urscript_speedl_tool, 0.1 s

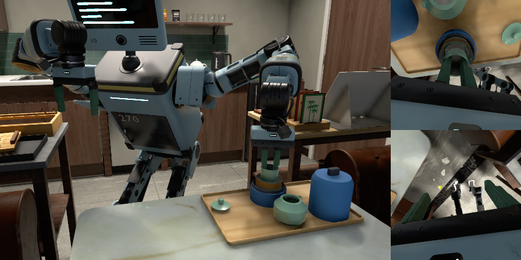R -341 176 840, 0 100 0, -93 0 36, 110. L 208 333 765, 0 100 -1, -99 0 14, 18. Base. Camera 429, 0 27 96, 100 0 0

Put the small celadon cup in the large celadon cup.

speedl(in_tool([0.000, 0.000, 0.000, 0.00, 0.00, 0.00]), a=5) # right
rq_move(0) # right
speedl(in_tool([-0.003, 0.000, 0.139, 0.00, 0.00, 0.00]), a=5) # left
rq_move(206) # left
set_base([0.000, 0.000, 0.00])
